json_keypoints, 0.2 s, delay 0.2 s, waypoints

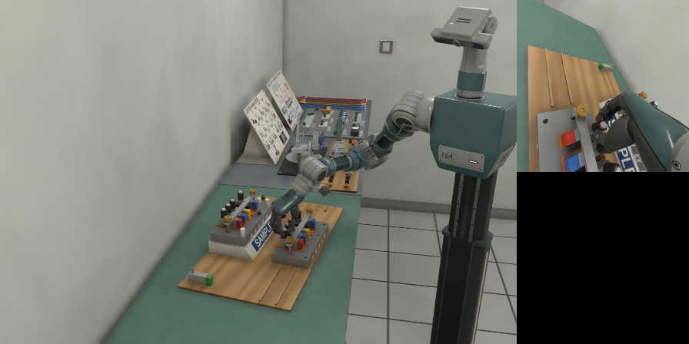R 341 -438 98, 0 -5 -100, 92 -39 2, 15, tips 15 31 124, 24 60 126, 6 62 125, -10 43 57, -22 41 52. Base. Camera 1581 572 959, -69 -62 -38, -67 74 -1
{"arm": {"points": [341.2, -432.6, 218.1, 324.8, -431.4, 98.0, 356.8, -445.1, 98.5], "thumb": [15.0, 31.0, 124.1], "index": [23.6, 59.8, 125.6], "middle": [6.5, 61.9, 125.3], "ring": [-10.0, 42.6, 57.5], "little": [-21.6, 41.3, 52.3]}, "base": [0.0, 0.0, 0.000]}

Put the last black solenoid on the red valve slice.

{"arm": {"points": [340.3, -433.1, 218.2, 325.5, -431.5, 98.0, 355.9, -444.6, 98.6], "thumb": [15.0, 32.0, 124.1], "index": [23.6, 60.8, 125.6], "middle": [6.5, 62.9, 125.3], "ring": [-10.1, 42.8, 57.2], "little": [-21.3, 41.3, 52.3]}}
